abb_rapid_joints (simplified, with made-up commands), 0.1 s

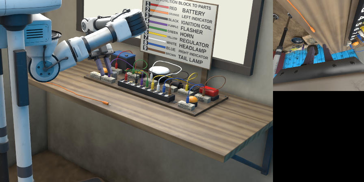R joints 11 111 -98 112 108 -112 0, 585 190 134, 7 -60 -80, 99 12 -1, 28. Torso joints 627. Base. Camera -218 -1372 727, 49 80 -36, 86 -51 5
MoveAbsJ [10.9,111.5,-98.1,111.5,107.7,-112.1,-0.4], v10, fine, tool0;
g_MoveTo 28.5;
Set_torso [627.2];
Set_base [0.0,0.0,0.0];

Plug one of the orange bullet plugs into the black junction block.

MoveAbsJ [7.2,112.5,-106.4,115.4,103.2,-110.1,-2.4], v400, fine, tool0;
Set_base [0.1,0.0,0.0];
